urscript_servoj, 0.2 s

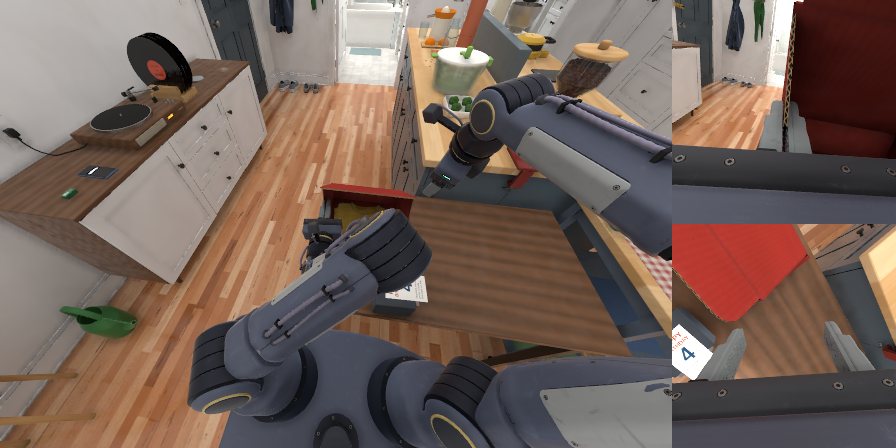R joints -45 6 -23 94 -26 63 -36, 474 -165 345, 44 3 -90, 79 -49 38, 79. L joints -62 74 -47 131 37 -78 29, 516 111 165, 99 7 8, 6 -99 8, 3. Torso joints 422. Base. Camera 46 10 688, 60 9 -79, 15 -99 0
servoj([-0.7804, 0.1121, -0.4079, 1.6391, -0.4496, 1.1007, -0.6228]) # right
rq_move(72) # right
servoj([-1.0778, 1.2910, -0.8252, 2.2896, 0.6481, -1.3600, 0.5062]) # left
rq_move(249) # left
set_torso([0.422])
set_base([0.000, 0.000, 0.0000])

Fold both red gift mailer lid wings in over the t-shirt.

servoj([-0.7670, 0.2046, -0.3843, 1.5208, -0.3934, 1.2145, -0.7752]) # right
rq_move(61) # right
servoj([-1.0794, 1.2894, -0.8246, 2.2883, 0.6528, -1.3533, 0.5010]) # left
rq_move(244) # left
set_base([0.000, 0.000, 0.0001])
